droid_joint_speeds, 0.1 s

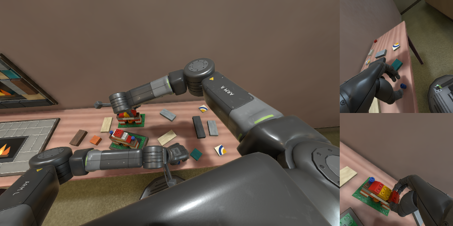R joints 82 5 -107 82 -133 79 -74, 510 33 115, -1 1 -100, 96 -28 -1, 26, tips 15 26 124, 24 67 125, 6 67 125, -10 43 56, -22 41 51. L joints 52 13 -102 116 30 -56 30, 193 -120 50, 0 0 -100, -15 99 0, 29, tips 15 -25 124, 23 -69 125, 6 -69 125, -10 -40 66, -22 -39 60. Torso joints 381. Base. Head -20 54. Camera 61 -25 663, 55 -20 -81, -34 -94 0

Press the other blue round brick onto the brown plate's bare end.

[0.00, 0.03, 0.00, 0.04, -0.01, 0.00, 0.01, 0.88, 0.000, 0.000, 0.000, 0.000, 0.000, 0.000, 0.000, 0.000, 0.000, 0.000, 0.000, 0.000, 0.000, 0.000, 0.000, 0.00, 0.00, 0.00, 0.00, 0.00, 0.00, 0.00, 0.70, 0.000, 0.000, 0.000, 0.000, 0.000, 0.000, 0.000, 0.000, 0.000, 0.000, 0.000, 0.000, 0.000, 0.000, 0.000, 0.000, 0.000, 0.000, 0.00, 0.00, 0.00]
